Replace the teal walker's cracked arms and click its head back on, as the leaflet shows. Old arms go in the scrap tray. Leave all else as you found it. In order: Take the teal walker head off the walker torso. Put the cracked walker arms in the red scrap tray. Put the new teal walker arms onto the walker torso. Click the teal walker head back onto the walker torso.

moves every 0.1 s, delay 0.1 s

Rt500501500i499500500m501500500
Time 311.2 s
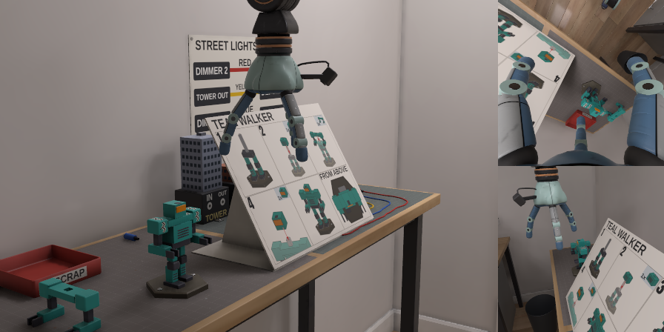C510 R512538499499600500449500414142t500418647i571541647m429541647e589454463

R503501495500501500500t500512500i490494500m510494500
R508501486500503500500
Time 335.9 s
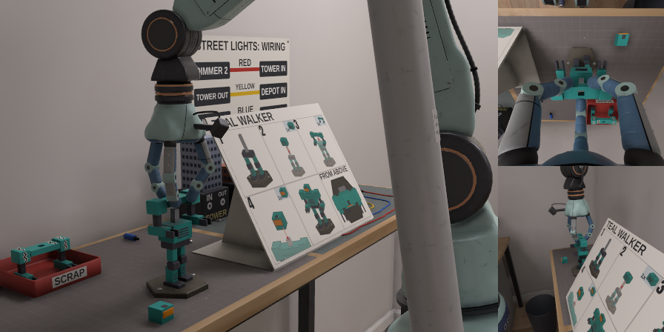C510 R473555486499600501409500459030t500478645i519509645m477513647e546450462

R501505499
R500505499i495498498m509495497
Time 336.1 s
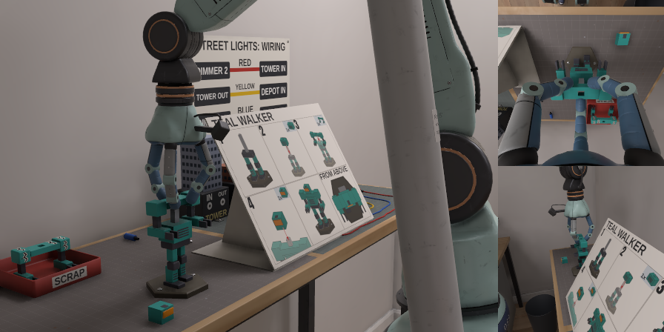C510 R473556486497600502409499459030t500478645i518510645m477513647e546450462

R500505500
R500505500
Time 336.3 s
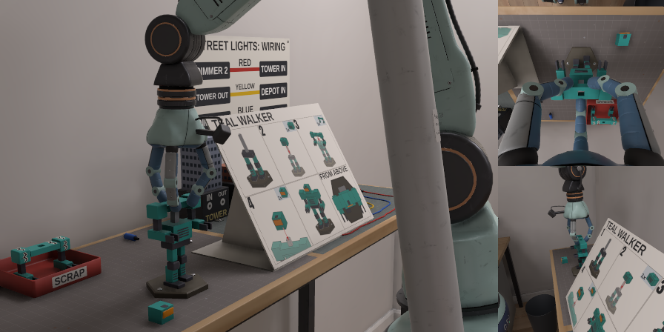C510 R473557486497600502409498459030t500478645i518510645m477513647e546450462

R500505500
R500505500
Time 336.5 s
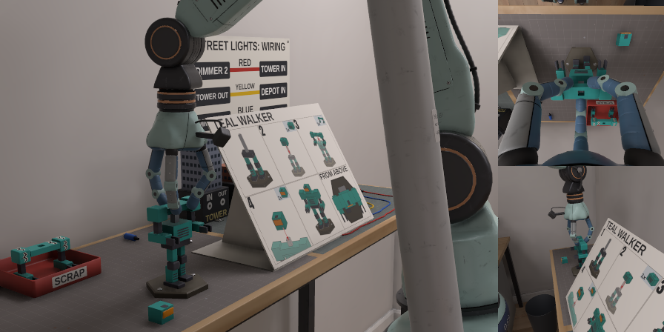C510 R473559486497600502409498459030t500478645i519509645m477513647e545451462

R500505500
R500505500
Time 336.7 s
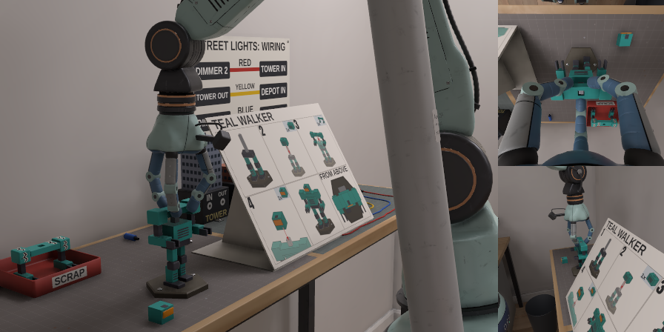C510 R473560486497600502409498459030t500478645i519509645m477513647e544451462

R500505500
R500505500
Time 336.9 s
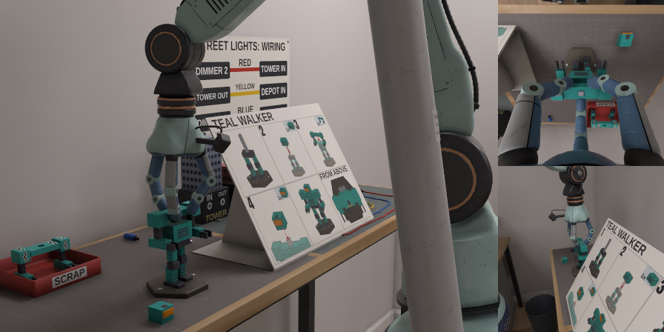C510 R473561486497600502409498459030t500478645i519509645m477513647e544451463

R500505500
R500504500i494500498
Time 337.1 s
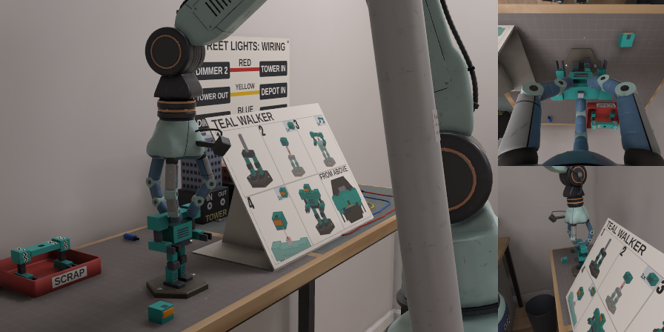C510 R473562486497600502409498459030t500478645i519509645m477513647e544451463

R500502500
R500501500500501501500
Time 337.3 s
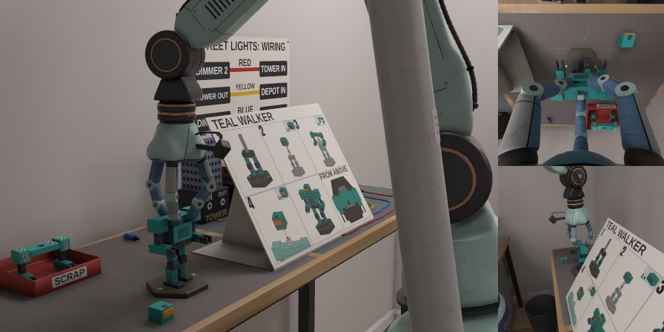C510 R473563486497600502409498459030t500478645i519509645m477513647e543451463

hold
R500500500500500500500
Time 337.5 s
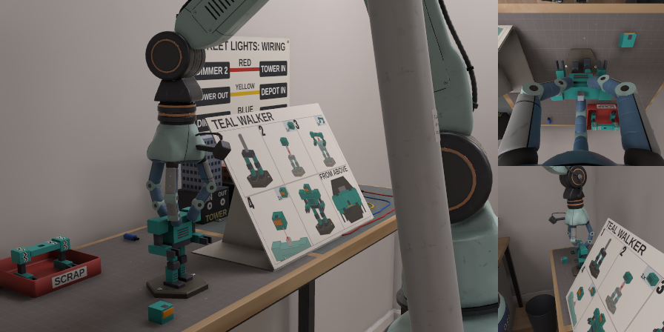C510 R473563486497600502409498459030t500478645i519509645m477513647e543451463

Rt500503499i496500498m507496497
Rt500501500i499500500m502498500
Rt500499500i501501500m499501500
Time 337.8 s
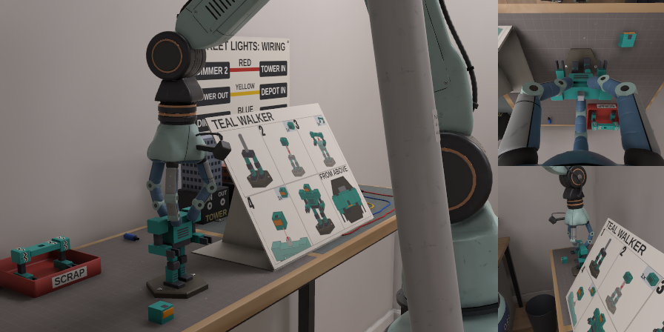C510 R473563486497600502409498459031t500477646i519509645m476513647e543451463

Rt500497500i503502500m497502500
Rt500495500i504503500m496502500
Rt500492501i508506501m495503500
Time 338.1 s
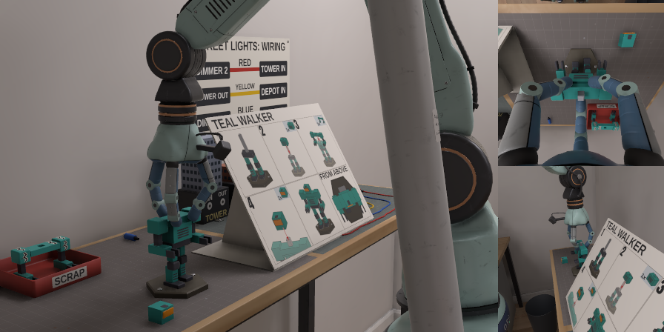C510 R473563486497600502409498459035t500476645i521510645m475514647e543451463

Rm498501500
hold
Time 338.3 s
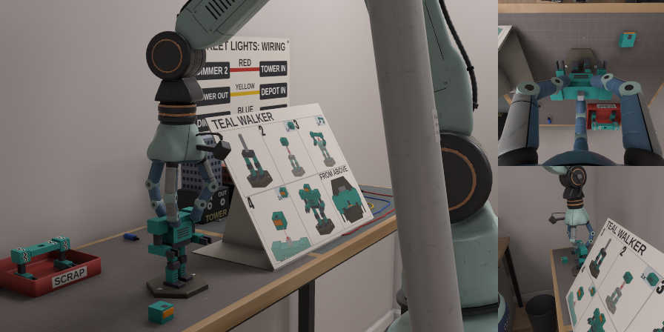C510 R473563486497600502409498459044t500471646i525513645m472516647e543451463

Ri502502501
hold
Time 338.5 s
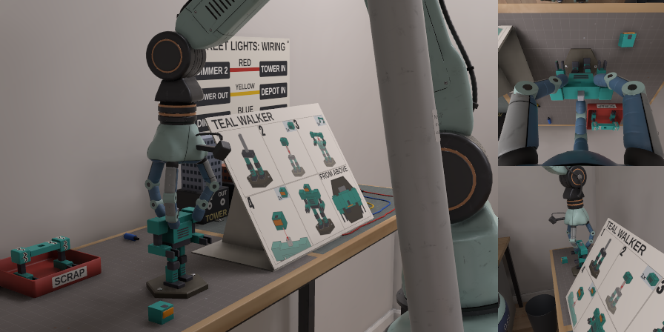C510 R473563486497600502409498459048t500469646i528516646m472516647e543451463

hold
R500490500t500502500i497499500m504498499
R499479498500498500500t500506499i493496498m509495497
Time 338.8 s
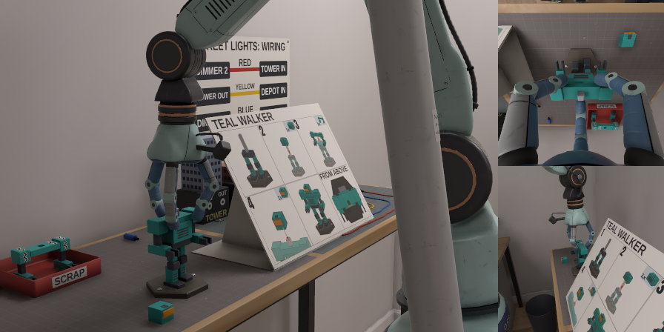C510 R473563486497600502409498459048t500469646i528516647m472516647e543451463

R498473488500492499500t500502500i498499499m503498499
R497474476500487498500t500499500i501501500m498501500
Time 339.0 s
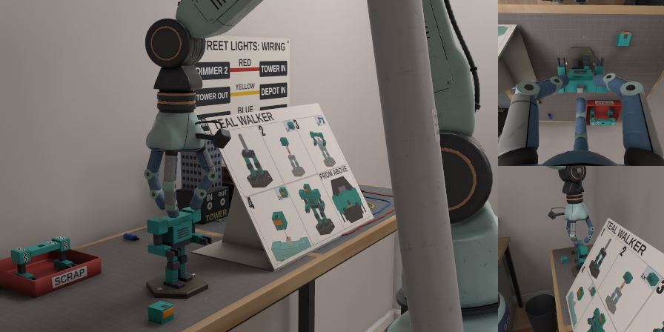C510 R473555484497600502411498454038t500472646i524514645m478513645e547450461

R495483464499487499500
R494495455499488499500i502501501m497502501
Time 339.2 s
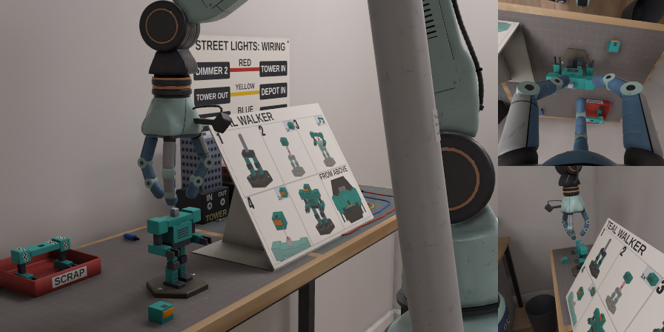C510 R472552479498600502415499447042t500471646i525515646m475514646e548450461

R494505452499487498500
R494513455499486498500
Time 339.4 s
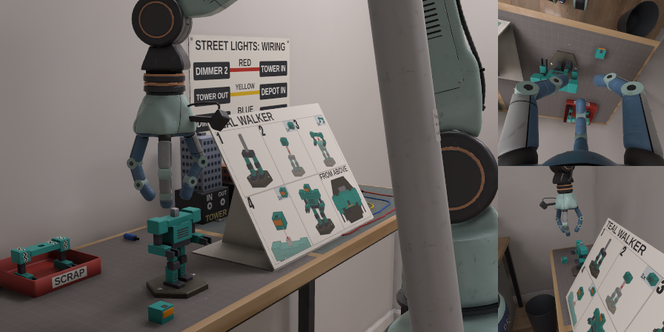C510 R471551468498600502420500440045t500470646i526515646m474515646e549449460

R496527468498491499500
R498541482
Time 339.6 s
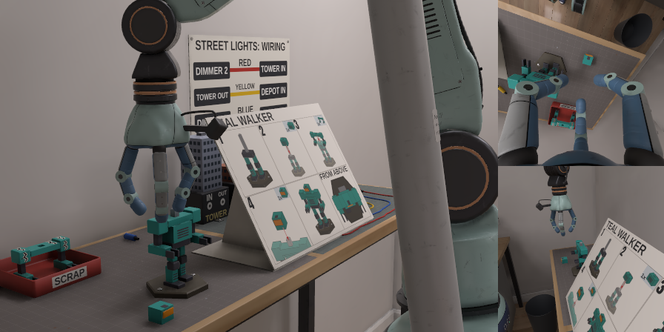C510 R470555459499600502427501432045t500470646i527515646m473515646e547450459

R499548492
R500547497
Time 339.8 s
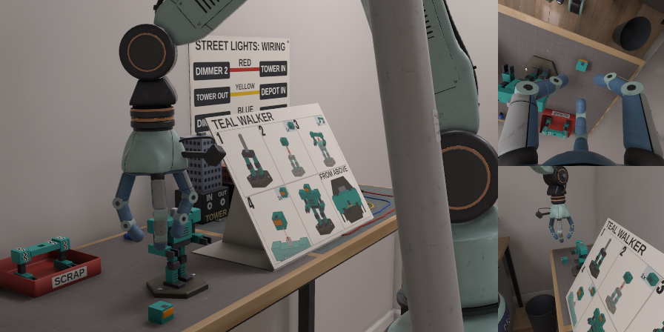C510 R469568456500600500427500432045t500470646i527515646m473515646e538452459

R501538500
R501527500500500501500
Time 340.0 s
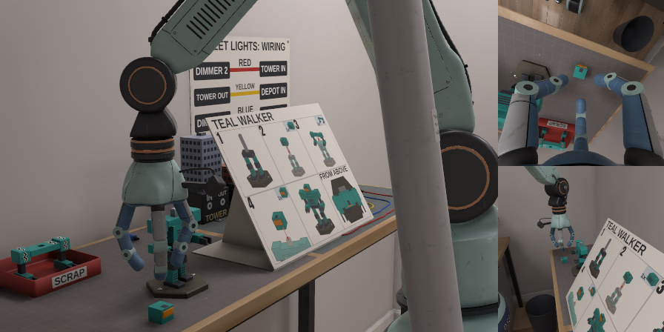C510 R469575456500600500427500432045t500470646i527515647m473515646e535453459

R500515500
R500507500
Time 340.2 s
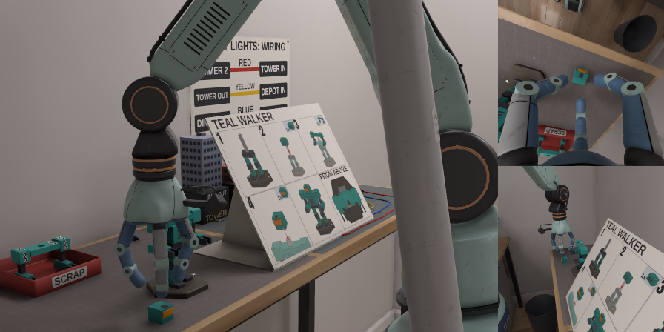C510 R469580456500600500427500432045t500470646i527515647m473515646e531455459

R500503501
hold
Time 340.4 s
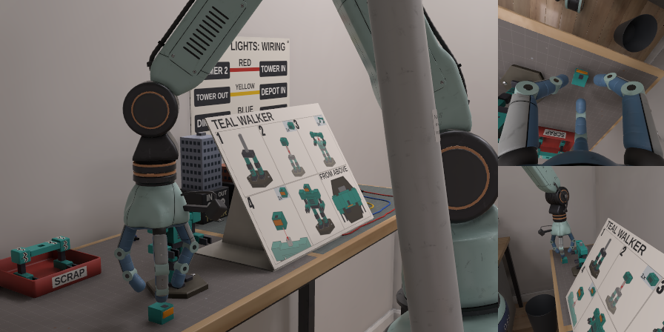C510 R469581456499600500427500432045t500470646i527515647m473515646e530456459

hold
hold
R501508499
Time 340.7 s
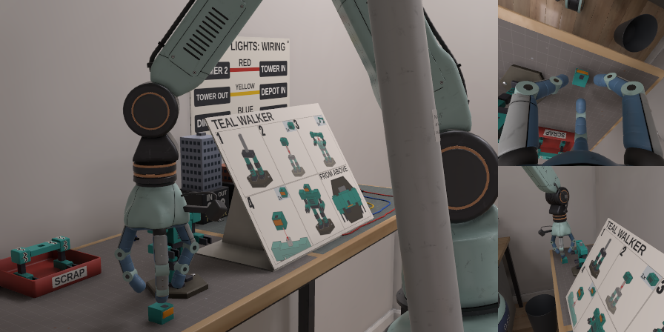C510 R469581456499600500427500432045t500470646i527515647m473515646e529456459

R501515499
R500516500
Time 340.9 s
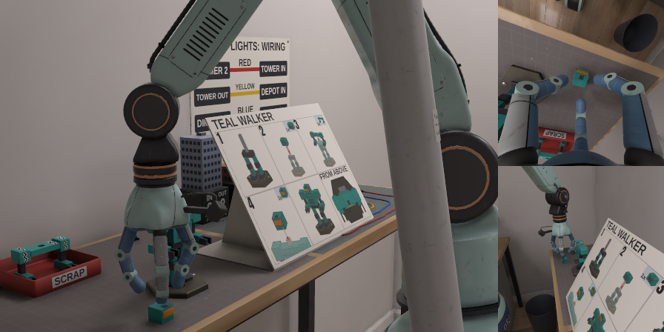C510 R470582456499600500427500432045t500470646i527515647m473515646e529456459

R500514501
R500510500
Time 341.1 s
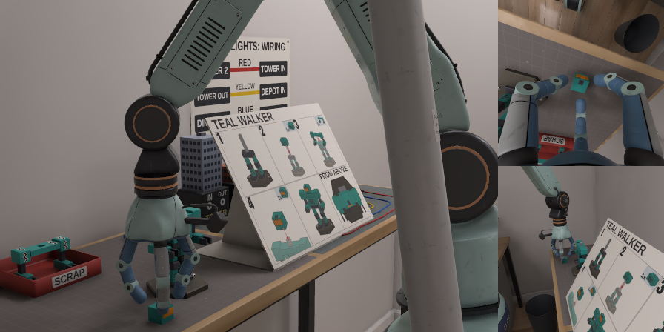C510 R469587456499600500427500432045t500470646i527515647m473515646e525458459

R500505500
R501502500
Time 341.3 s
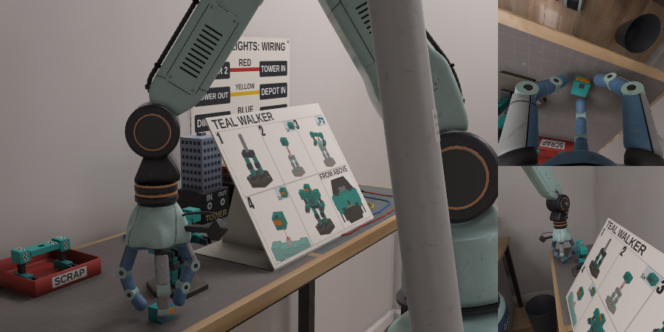C510 R469589456499600500427500432045t500470646i527515647m473515646e524458459

hold
hold
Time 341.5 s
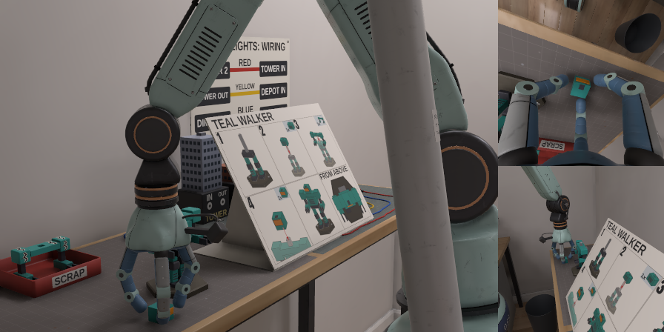C510 R470589456499600500427500432045t500470646i527515647m473515646e524458459

hold
Rt500509500i496498500m504498500
hold
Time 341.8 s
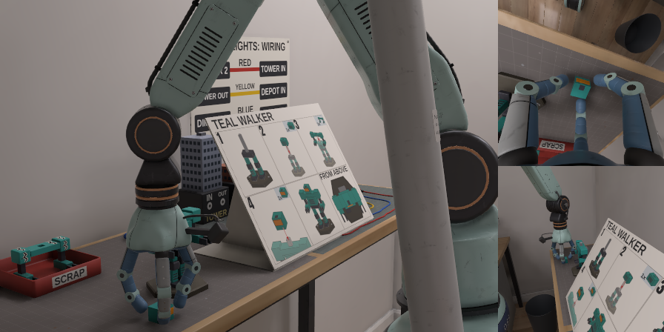C510 R470589456499600500427500432045t500470646i526515647m473515646e524458459

Rt500504500i496498500m504498500
Rt500503500i496497500m504498500
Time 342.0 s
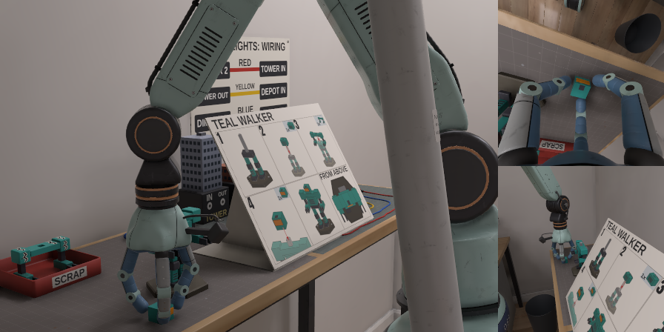C510 R470589456499600500427500432037t500476646i524514647m476514647e524458459

Ri496497500m504498500
Ri496498500m504498500
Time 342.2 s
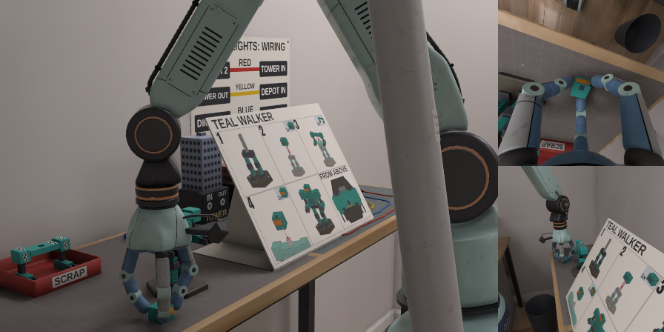C510 R470589456499600500427500432034t500477646i522513647m478513647e524458459

Rt500503499i496498498m504497498
Rt500506497i492496496m508495496
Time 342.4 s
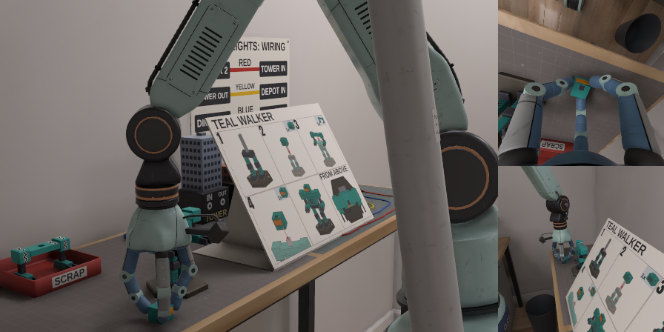C510 R470589456499600500427500432029t500479647i520512647m480512647e524458459

hold
Rt500506498i493496497m507497497
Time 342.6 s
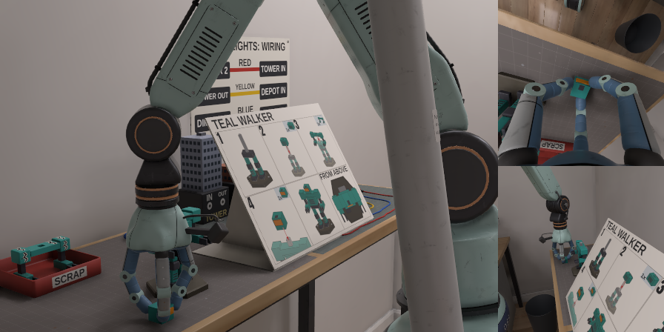C510 R470589456499600500427500432028t500479646i519511646m481511646e524458459

hold
hold
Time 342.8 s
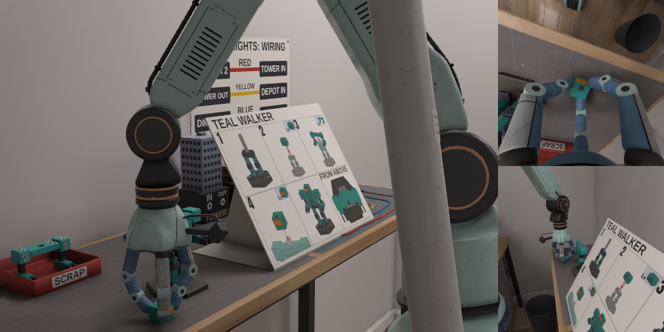C510 R470589456499600500427500432027t500480646i519511646m481511646e524458459

R500488500
R499475500
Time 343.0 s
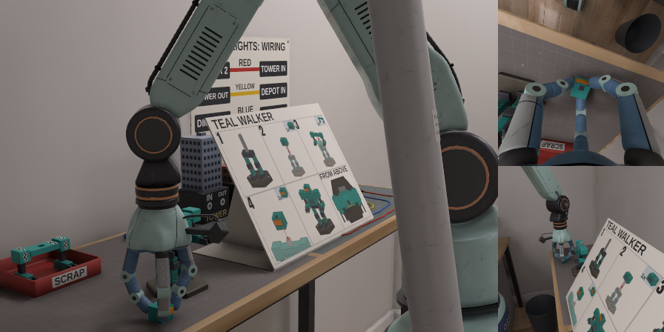C510 R470589456499600500427500432027t500480646i519511646m481511646e524458459

R499461500
R499452500500500499500
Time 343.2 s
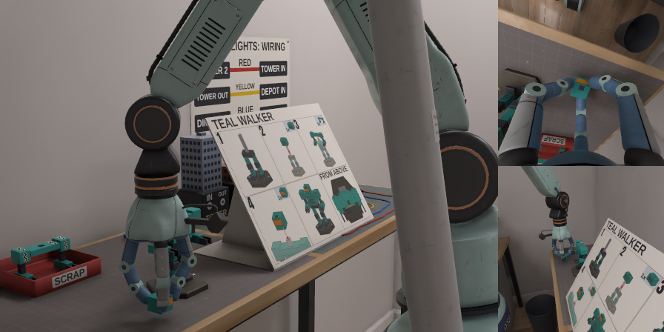C510 R470583456499600500427500432027t500480646i519511646m481511646e528456459

R500447500
R500447501
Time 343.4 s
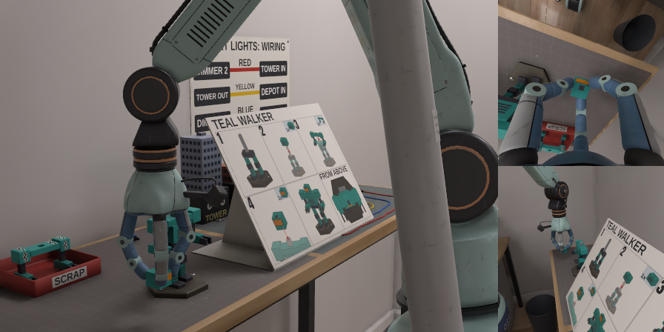C510 R470570456499600500427500432027t500480646i519511646m481511646e539452459

R500450509
R501455520500500499500
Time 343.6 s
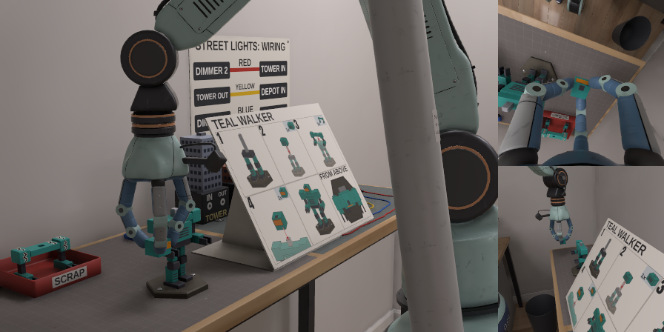C510 R470561456499600500427500432027t500480646i519511646m481511646e542451459

R502470534500501498500
R503485547
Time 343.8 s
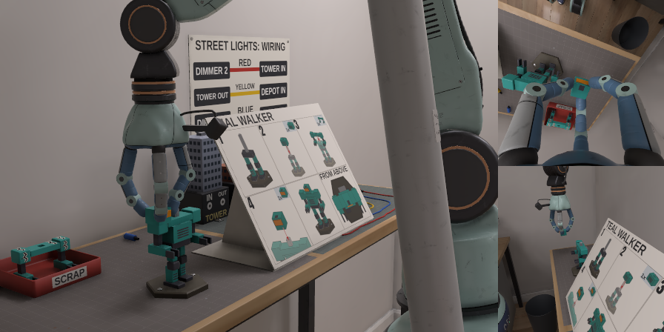C510 R470551460500600500427500432027t500480646i519511646m481511646e548450459

R503496553
R503502550500500500500
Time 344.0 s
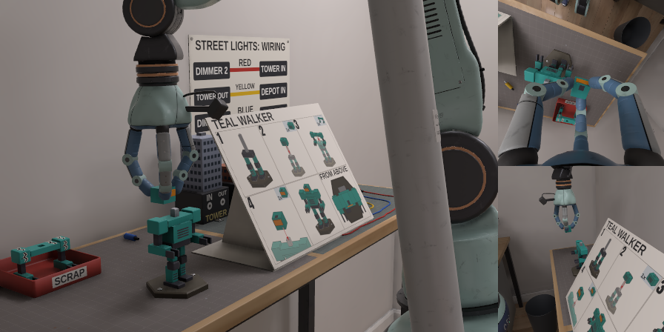C510 R471547473501600500427500432027t500480646i519511646m481511646e548450460

R503511536i494495498m506497498
R502518520
